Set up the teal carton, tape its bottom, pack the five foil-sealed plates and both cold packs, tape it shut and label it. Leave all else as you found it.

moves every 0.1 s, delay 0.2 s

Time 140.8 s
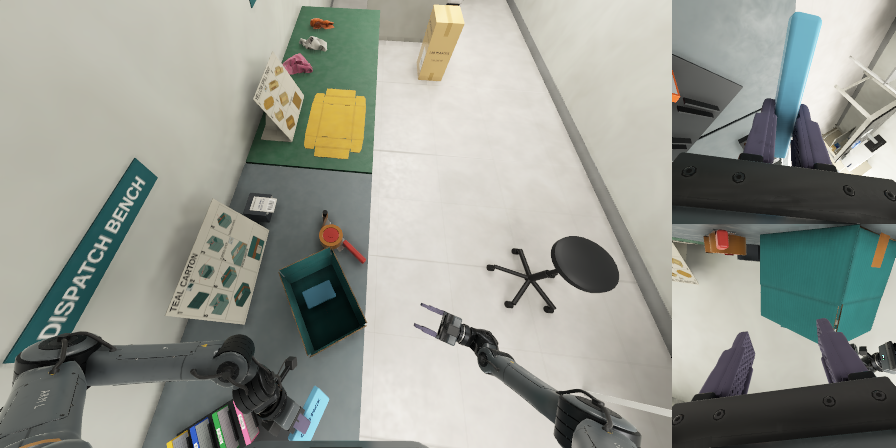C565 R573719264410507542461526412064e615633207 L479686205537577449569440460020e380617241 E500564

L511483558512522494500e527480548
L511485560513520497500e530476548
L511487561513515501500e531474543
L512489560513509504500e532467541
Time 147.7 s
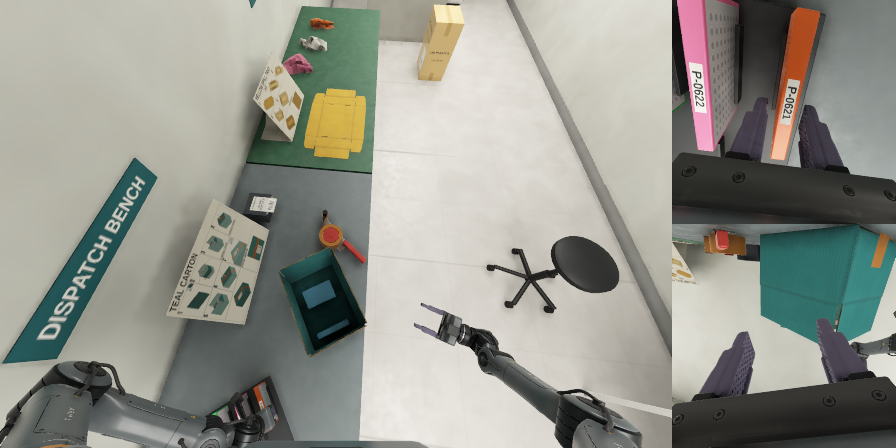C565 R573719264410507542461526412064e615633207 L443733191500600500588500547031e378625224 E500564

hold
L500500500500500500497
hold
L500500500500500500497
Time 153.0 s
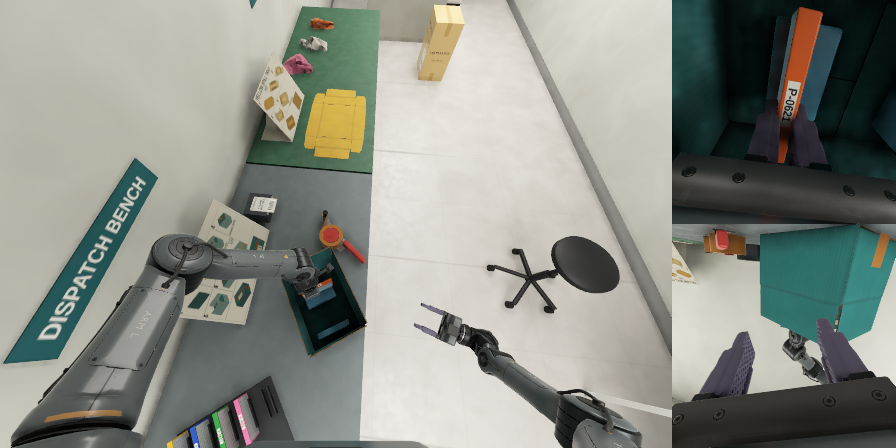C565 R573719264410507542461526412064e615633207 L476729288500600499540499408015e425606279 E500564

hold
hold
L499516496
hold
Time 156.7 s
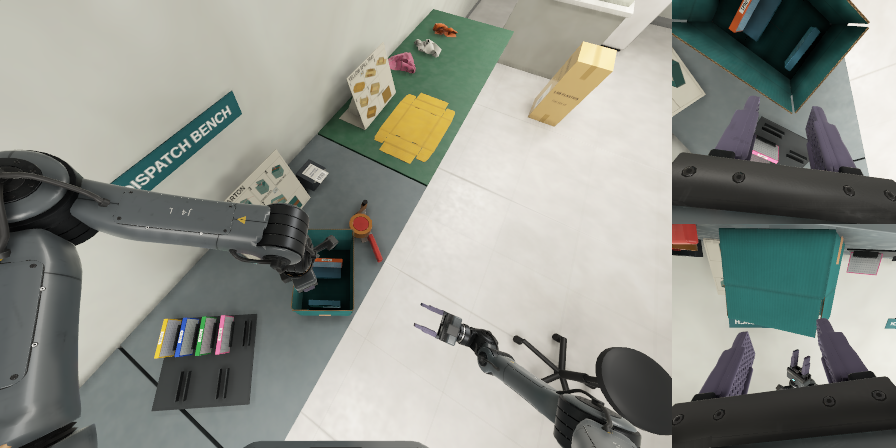C565 R573719264410507542461526412064e613633205 L479656283500600500540500409049e412558288 E500564

B488469549
B490475539
B492482528
B495490516
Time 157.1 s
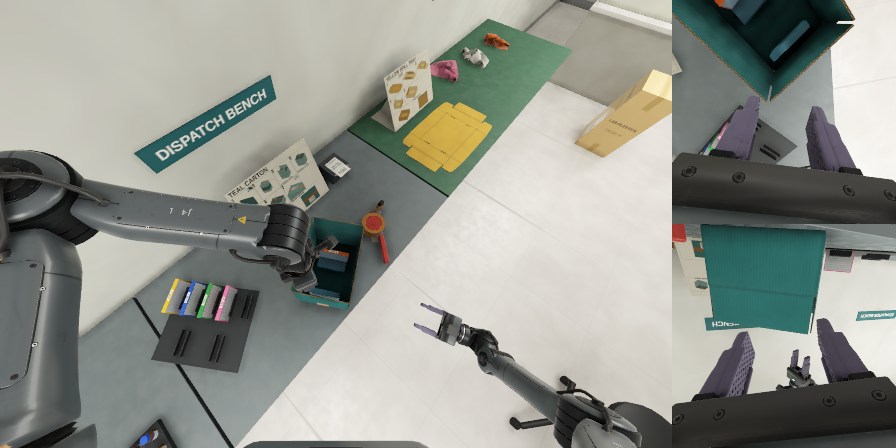C565 R573719264410507542461526412064e614633206 L479656283500600500540500409049e412558286 E500564

hold
hold
hold
hold
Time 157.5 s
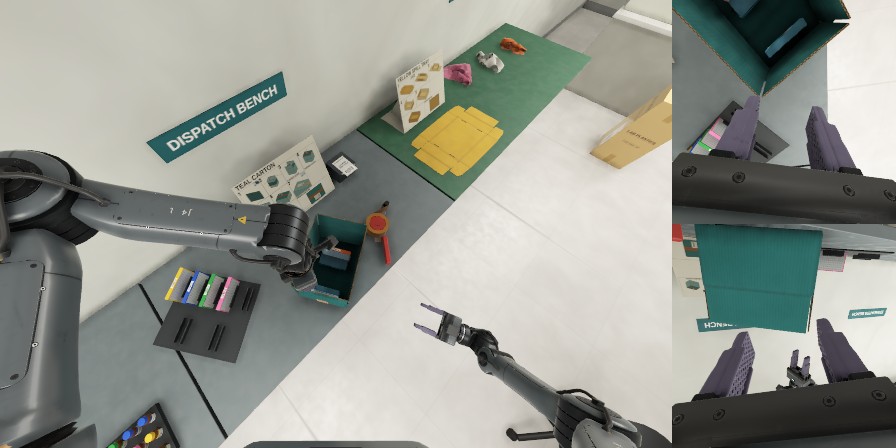C565 R573719264410507542461526412064e615633207 L479656283500600500540500409049e412558284 E500564

hold
R500501500 L500501500
R500506500e500506500 L500506500e500506500
R500514500e501514500 L500514500e500514500
R500521500e499521500 L500521500e500521500
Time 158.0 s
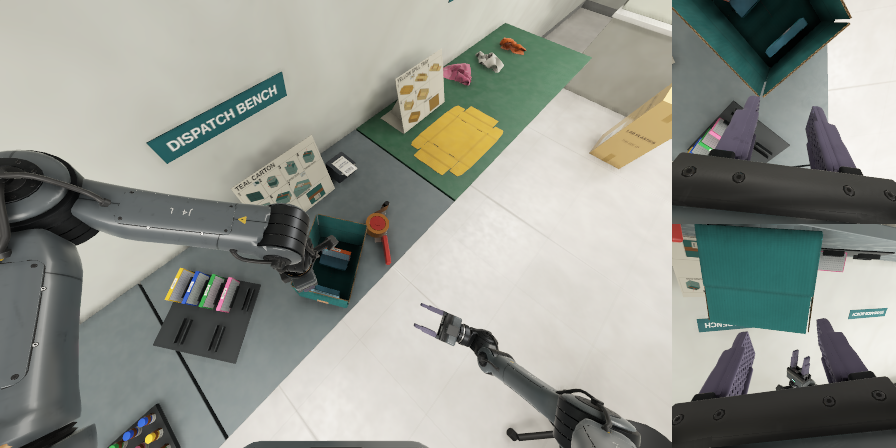C565 R573719264410507542461526412064e615633207 L479656283500600500540500409049e412558284 E500564

R500525500e494525502 L500525500e500524501
R500524500e494524502 L500524500e501523501
R499520500e499520500 L500520500e500519500
R500519500e502519500 L500519500e500519500
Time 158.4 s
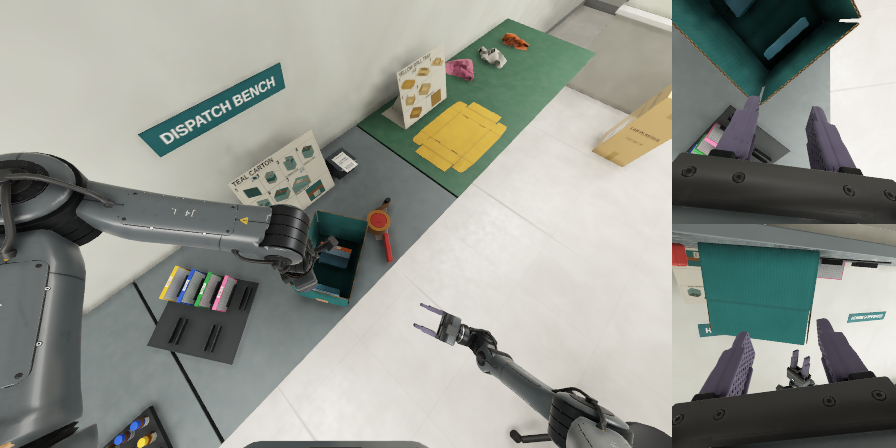C565 R573721263410507542461526412064e613633208 L479658283500600500540500409049e412558284 E500564

R501520500e501520500 L500520500e500520500
R500520500e501520500 L500520500e500520500
R499515500e506516498 L500515500e499517499
R500508500e508508497 L500507500e499510499
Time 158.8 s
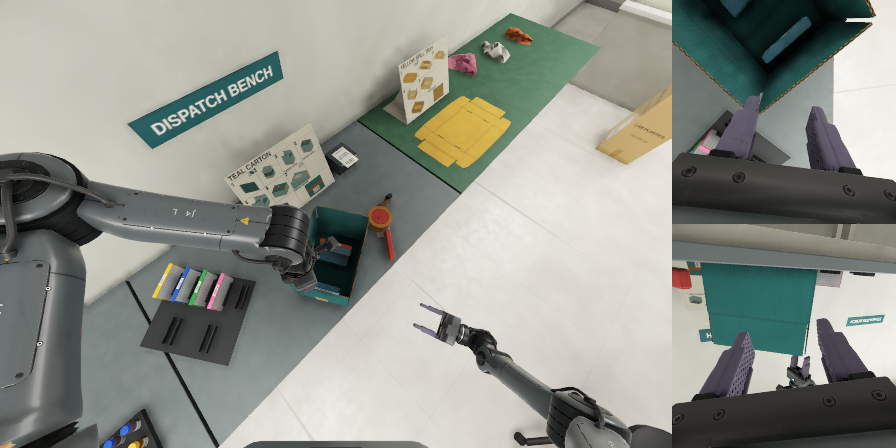C565 R573720264410507542461526412064e613633207 L479657283500600500540500409049e412558284 E500564

hold
hold
hold
hold
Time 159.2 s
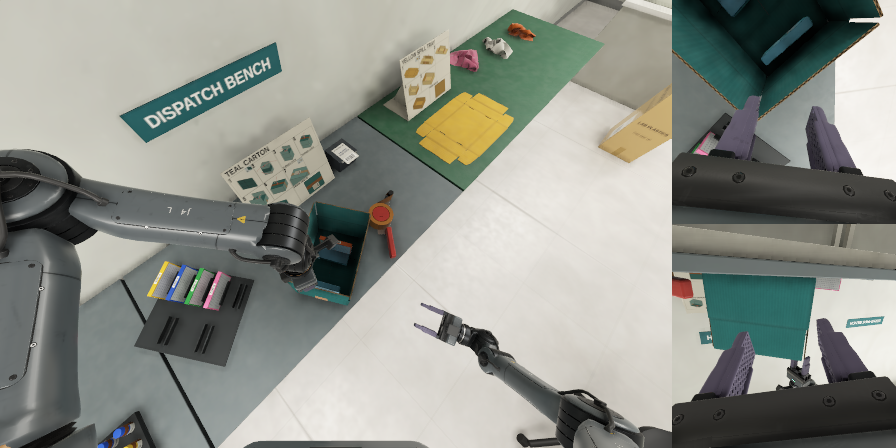C565 R573719264410507542461526412064e615633207 L479656283500600500540500409049e412557284 E500564

L479511499500493500500
L457520498500487500500
L448523497500485500500
L449523498500485500497
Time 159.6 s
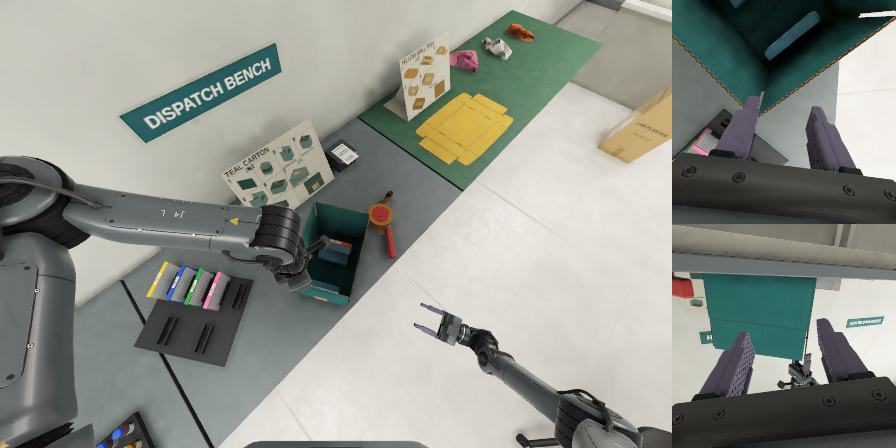C565 R573719264410507542461526412064e615633207 L467661283500600500552500414049e403561281 E500564

L450523498500484500500e456511473
L450523497500484500500e460510471
L450523498501485500500e462509468
L450523498500485500500
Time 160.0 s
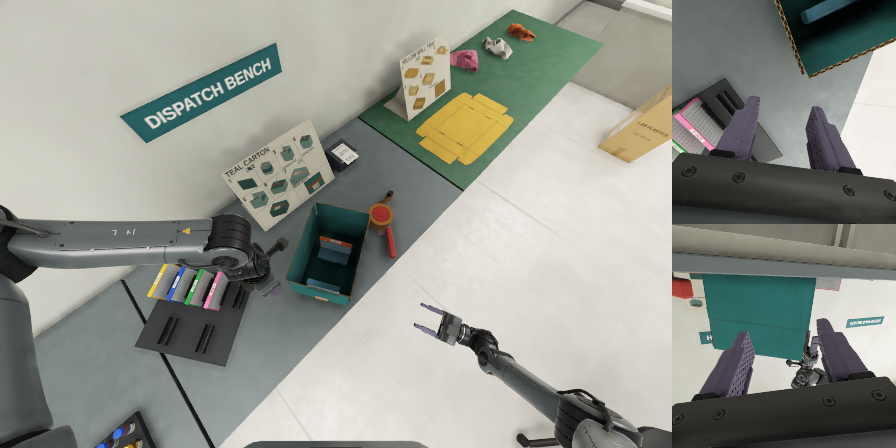C565 R573719264410507542461526412064e615633207 L444672282500600500571500429046e384566270 E500564

L450523498500485500500
L450523497500485500500
L450522497500485500500e474513462
L450522498500485501497e478514464
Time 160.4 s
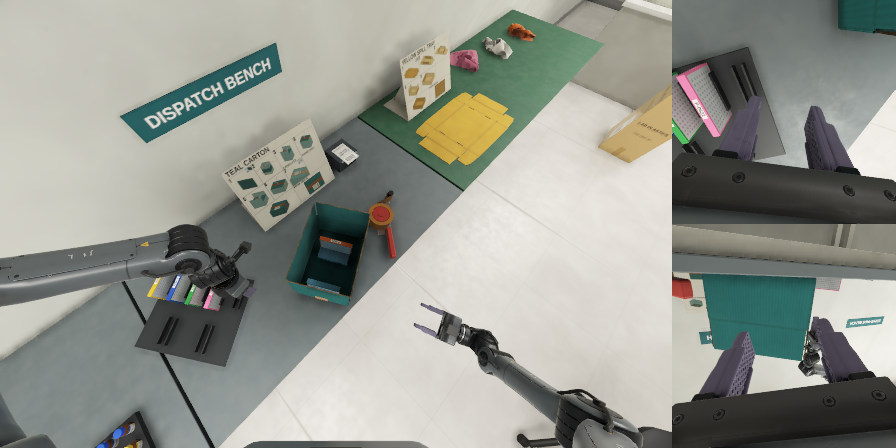C565 R573719264410507542461526412064e615633207 L425680281500600500584499445046e369571254 E500564

L450523498501484501500e483510468
L450523498501484500500e486504472
L450522498500485500500
L454520498500486500500
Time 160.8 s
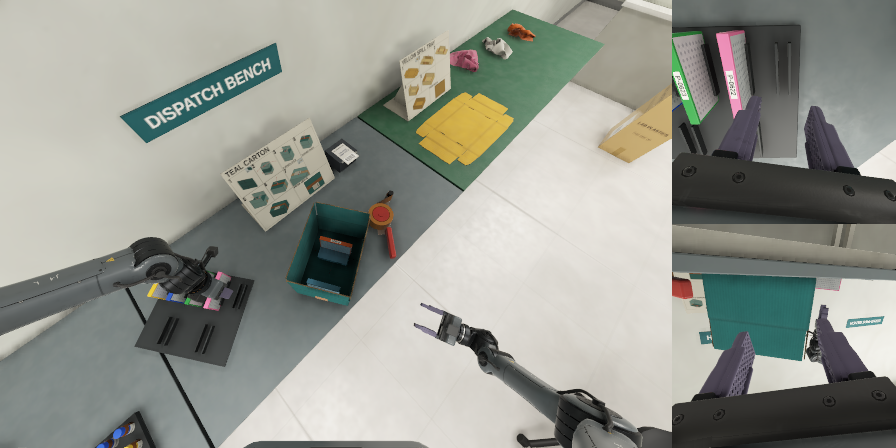C565 R573719264410507542461526412064e615632207 L400692280500600500595500470043e361575240 E500564

L472513498500492500500
L491504499
L500500501501500500500
hold
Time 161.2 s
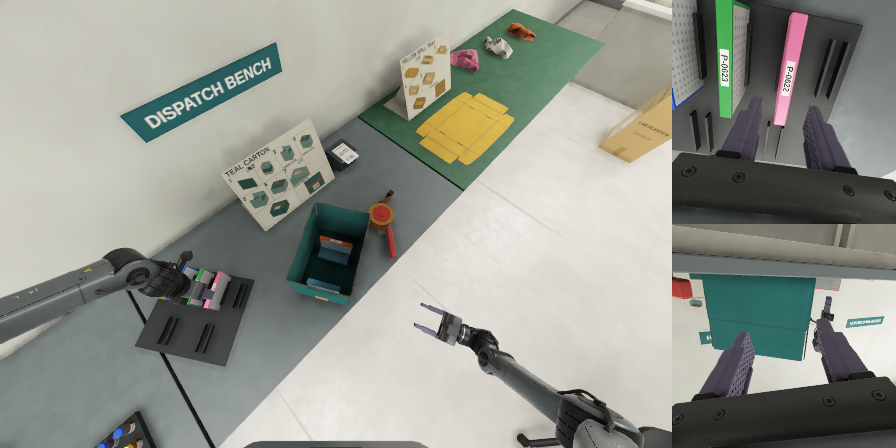C565 R573719264410507542461526412064e615632207 L389696280500600500598500480043e359576235 E500564

hold
hold
hold
hold
hold
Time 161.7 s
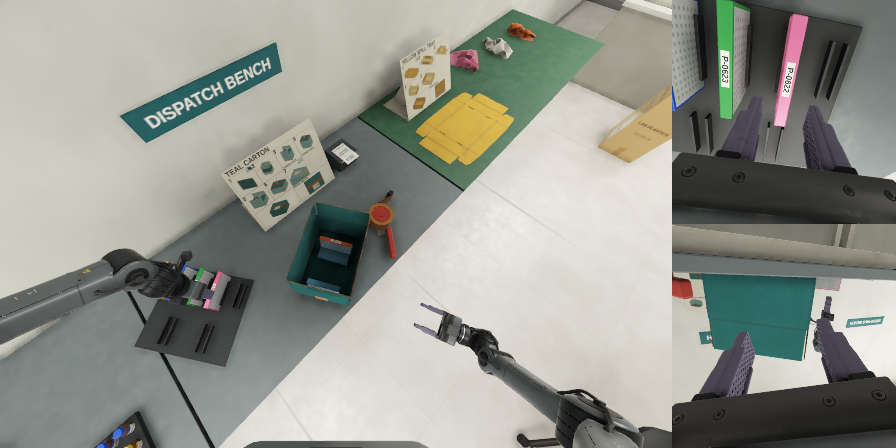C565 R573719264410507542461526412064e615632207 L389696280500600500598500480043e359576234 E500564

L501500501
hold
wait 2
L500511500
L500523499e505513508
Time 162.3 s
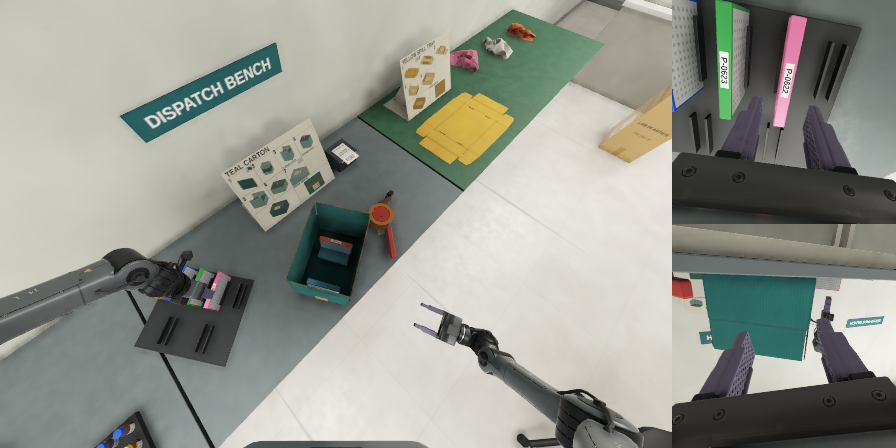C565 R573719264410507542461526412064e615632207 L390696280500600500598500480043e359576235 E500564

L500528499500501500500e506515509
L499526499
L500520500
L500514500500500500497
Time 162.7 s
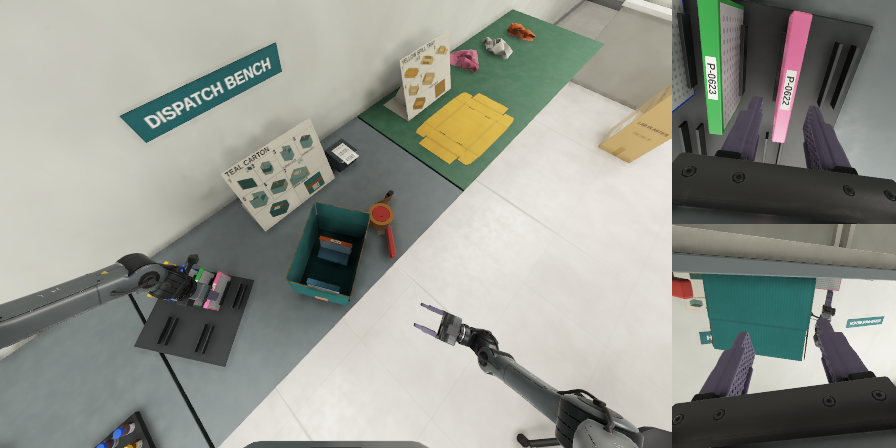C565 R573719264410507542461526412064e615632207 L390707280500600500598500479043e361581239 E500564

L500508500
hold
hold
hold
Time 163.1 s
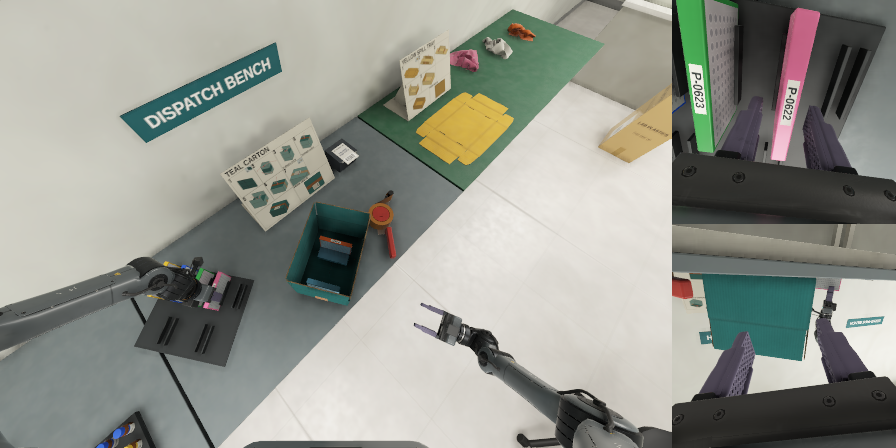C565 R573719264410507542461526412064e615632207 L389711280500600500598500479043e363584241 E500564

L500500500500500500497
hold
L500500500500500500497
hold
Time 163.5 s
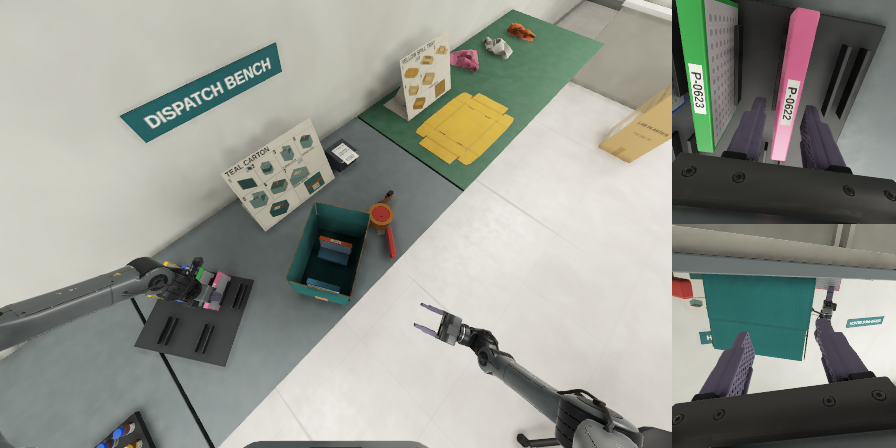C565 R573719264410507542461526412064e615632207 L389711280500600500598500479037e363583241 E500564

L500500500500500500497
hold
L500500500500500500497
hold
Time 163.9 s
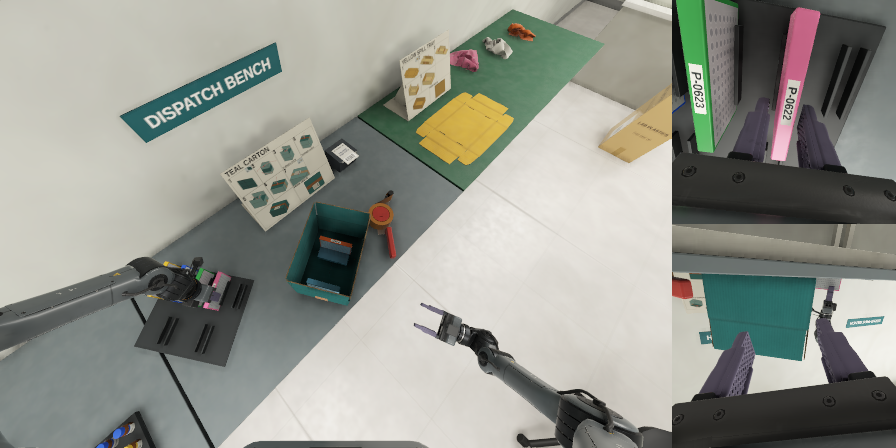C565 R573719264410507542461526412064e615632207 L389711280500600500598500479028e363584241 E500564

L500500500500500500497
hold
L500500500500500500497
hold
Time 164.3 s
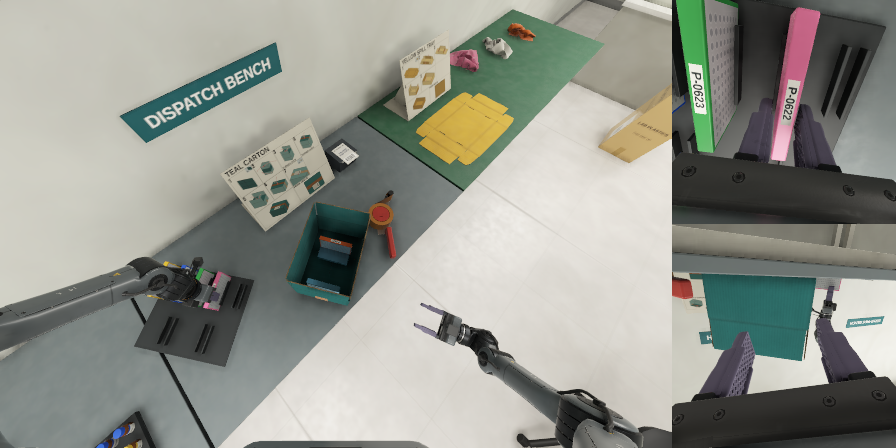C565 R573719264410507542461526412064e615632207 L389711280500600500598500479025e363584241 E500564

L500500500500500500497
hold
L500500500500500500497
hold
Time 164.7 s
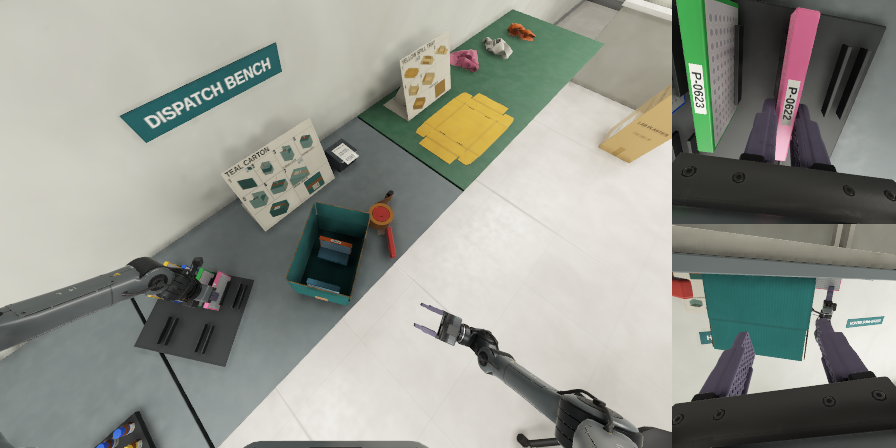C565 R573719264410507542461526412064e615632207 L389711280500600500598500479016e363584241 E500564

L500500500500500500497
hold
hold
L500498500
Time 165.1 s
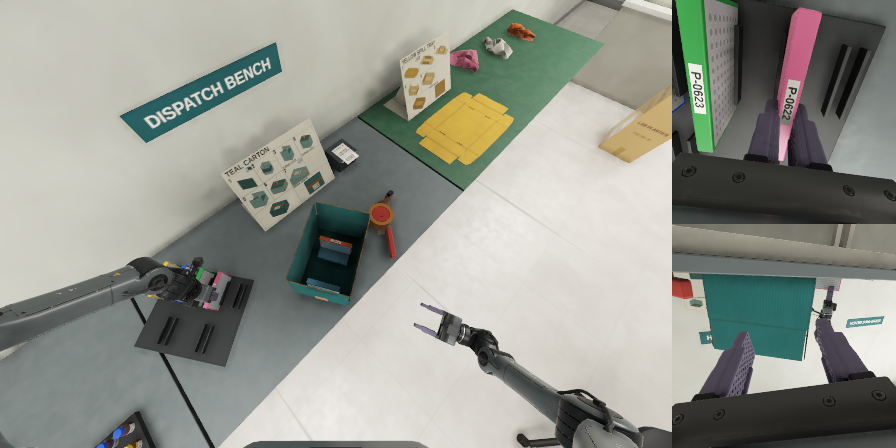C565 R573719264410507542461526412064e615632207 L390711279500600500598500479015e363583241 E500564

L500489500
L500477500
L500460500
L501446501
L505441503
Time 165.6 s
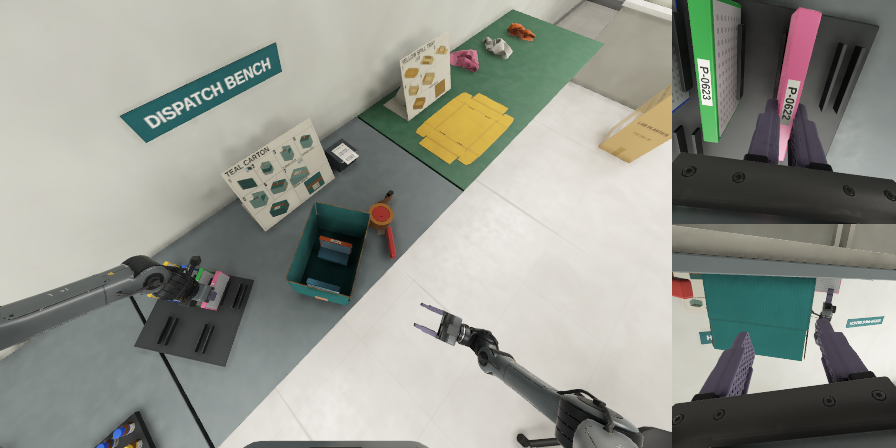C565 R573719264410507542461526412064e615632207 L390701279500600500598500479015e359579236 E500564

L512443505500502500500
L526452511499511500500
L539462517499520500500e508489526
L548469521500526500500e515490539
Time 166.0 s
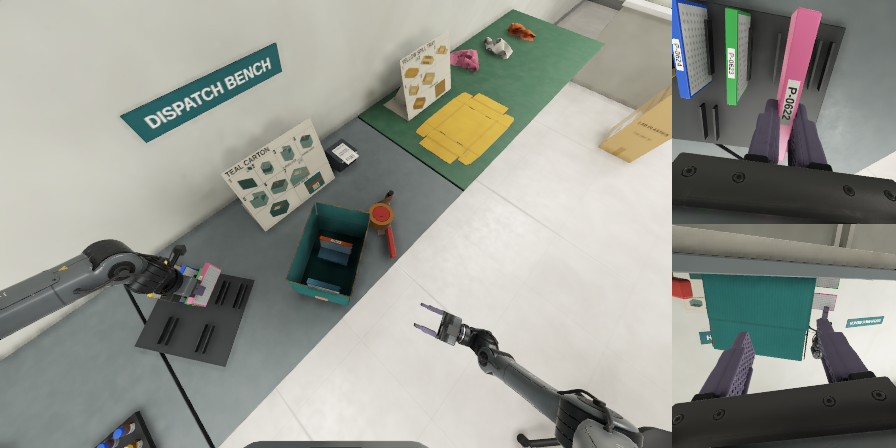C565 R573719264410507542461526412064e615632207 L394679281500600501597500475015e357572230 E500564

L550474521500529500500e519490544
L551476521499530500500
L552476522499531500500
L552476522500530500500e532483544
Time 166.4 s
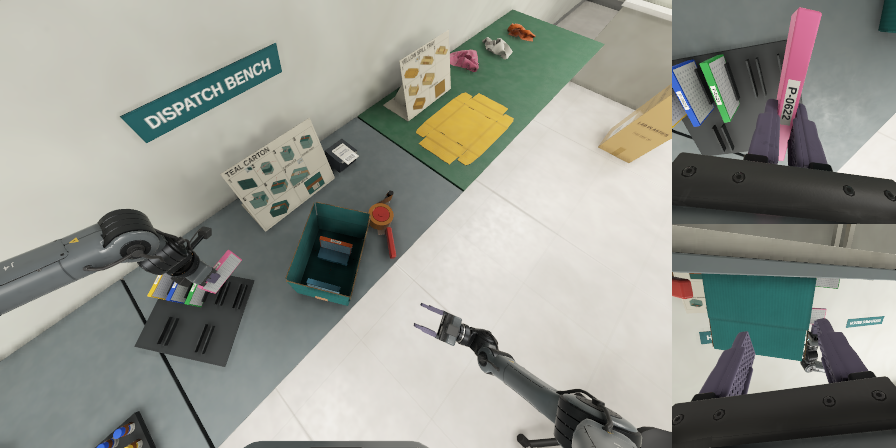C565 R573719264410507542461526412064e615632207 L417664291500600500576500435015e365567248 E500564

L551476521500530500500e535476541
L550476522500530500500e542470539
L551477522500530500500e542472534
L552479522500530499500e545478530
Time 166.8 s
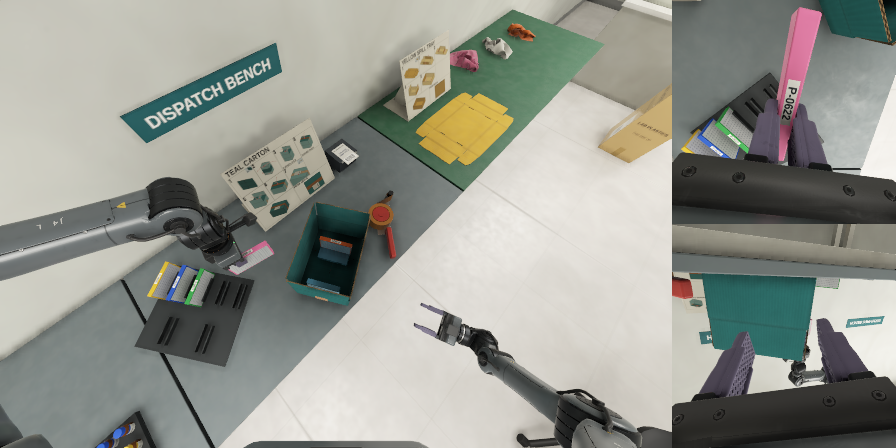C565 R573719264410507542461526412064e615633207 L440654300499600500538500407015e382558267 E500564

L553484522500529499500
L554489523500529500500
L555494523500528500500
L555498523500520500500
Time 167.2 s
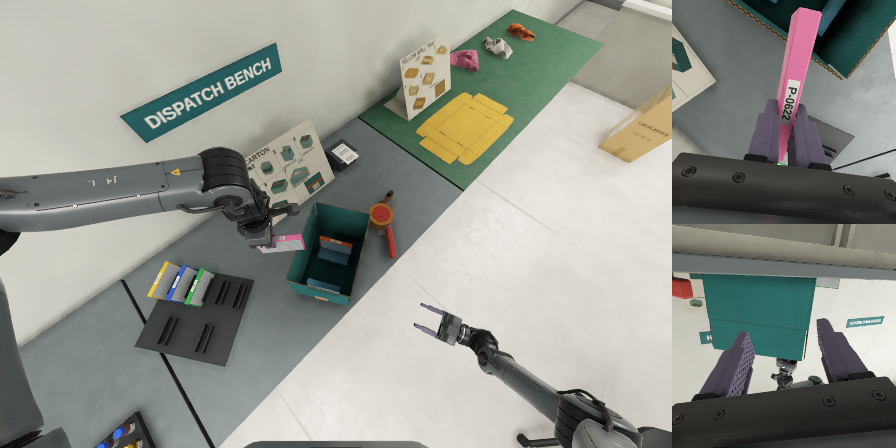C565 R573719264410507542461526412064e615633207 L461647309500600500498500400015e403550280 E500564

L553503522500510500500
L546517519500504499500
L536533515
L519548509501500500500
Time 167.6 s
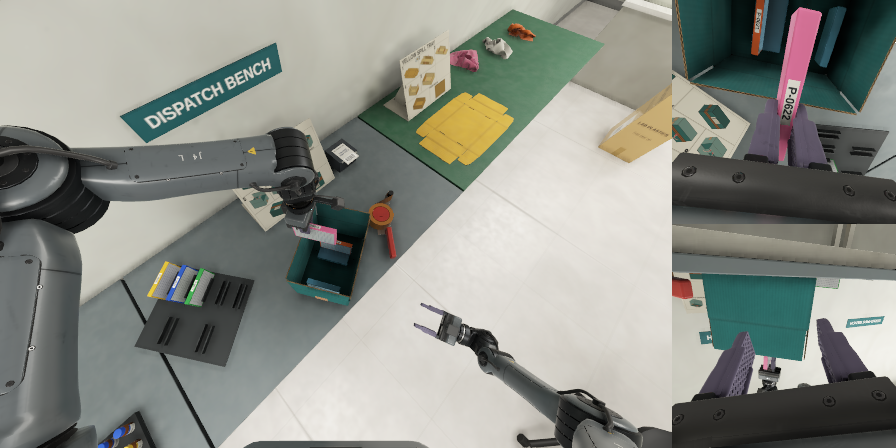C565 R573719264410507542461526412064e615633207 L487649319500600499472499404015e427553287 E500564

L505557503
L499561500
L498561500
L498561500
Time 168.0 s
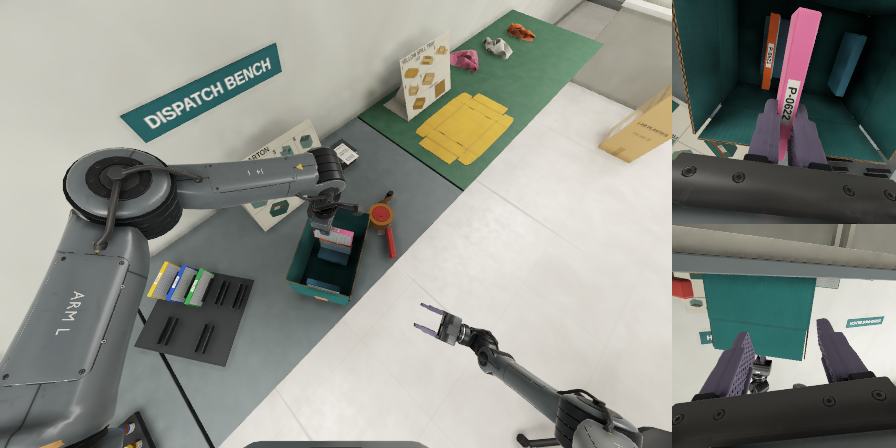C565 R573719264410507542461526412064e615633207 L493669322500600499472499404015e437568289 E500564

L498561500
L499560499
L499557499
L498539500
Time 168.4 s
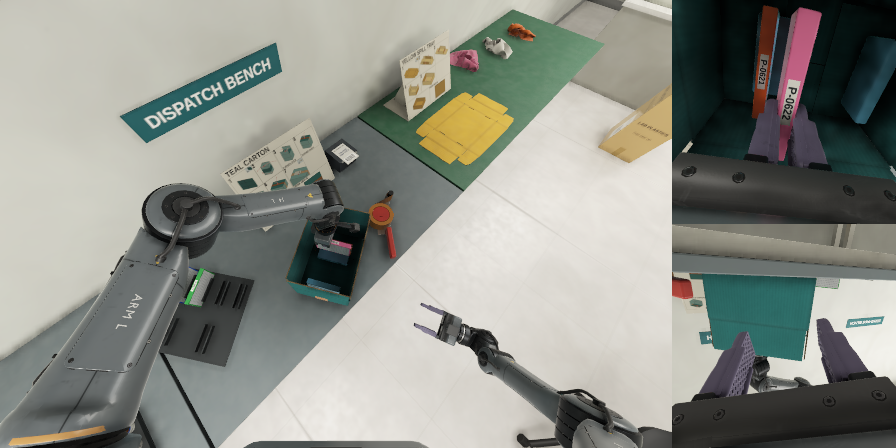C565 R573719264410507542461526412064e615633207 L492696322500600500472500404015e445586286 E500564

L498520500
L498517500
L497519498501500500506
L497520497
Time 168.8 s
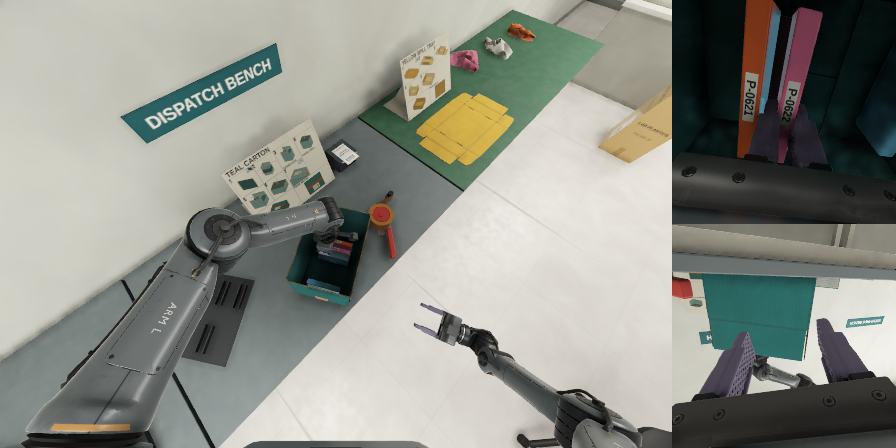C565 R573719264410507542461526412064e615633207 L493707322500600499472499404015e449592284 E500564

hold
hold
hold
hold
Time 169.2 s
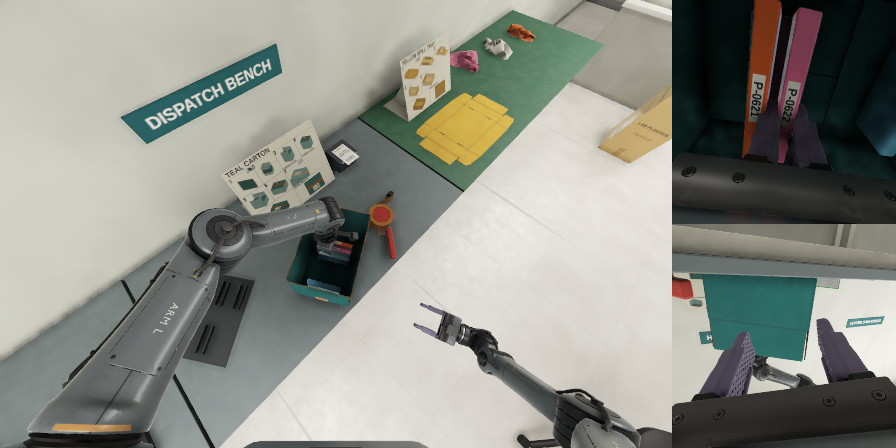C564 R573719264410507542461526412064e615633207 L493707323500600499472499404022e449592284 E500564

hold
hold
hold
L497493494
